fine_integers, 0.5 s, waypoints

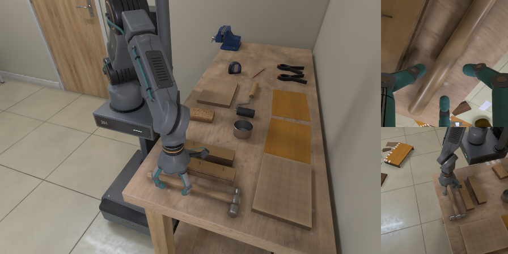R 418 398 911, 0 0 -100, 100 0 0, 66, tips 0 -41 147, 35 20 147, -35 20 147. Camera 823 595 1502, -73 -26 -63, -34 94 0
41766,39781,91064,22179,22233,11,6571,0,-4124,14683,3522,2033,14676,-3521,2034,14676

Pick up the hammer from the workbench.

46730,40807,90470,19101,24427,846,6542,0,-4123,14611,3612,2030,14662,-3611,2030,14662
